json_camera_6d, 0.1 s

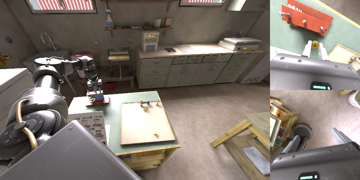R 613 272 207, 0 75 66, 82 38 -43, 110. L -329 23 840, 1 75 66, 96 -20 22, 24. Base. Head 35 41. Camera 1544, 0 -75 -66
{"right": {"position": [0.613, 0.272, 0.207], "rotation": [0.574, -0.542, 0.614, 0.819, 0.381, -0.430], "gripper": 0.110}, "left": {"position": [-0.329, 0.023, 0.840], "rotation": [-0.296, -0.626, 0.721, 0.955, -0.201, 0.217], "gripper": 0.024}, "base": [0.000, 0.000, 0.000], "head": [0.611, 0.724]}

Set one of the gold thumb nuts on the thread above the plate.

{"right": {"position": [0.613, 0.272, 0.207], "rotation": [0.574, -0.542, 0.614, 0.819, 0.381, -0.430], "gripper": 0.110}, "left": {"position": [-0.367, -0.001, 0.854], "rotation": [-0.386, -0.607, 0.695, 0.922, -0.254, 0.291], "gripper": 0.000}, "base": [0.000, 0.000, 0.000], "head": [0.611, 0.724]}
